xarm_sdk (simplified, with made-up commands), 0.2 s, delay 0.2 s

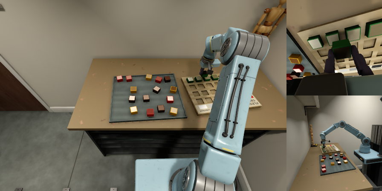R 653 -193 90, 0 0 -100, 9 -100 0, 35. Base. Camera 16 183 662, 63 -1 -78, -2 -100 0
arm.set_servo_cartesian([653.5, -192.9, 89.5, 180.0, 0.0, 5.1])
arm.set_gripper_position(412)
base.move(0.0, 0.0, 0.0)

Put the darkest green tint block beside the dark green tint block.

arm.set_servo_cartesian([670.2, -292.6, 87.4, 179.7, -0.1, 6.0])
arm.set_gripper_position(0)
base.move(0.0, -0.2, 0.0)
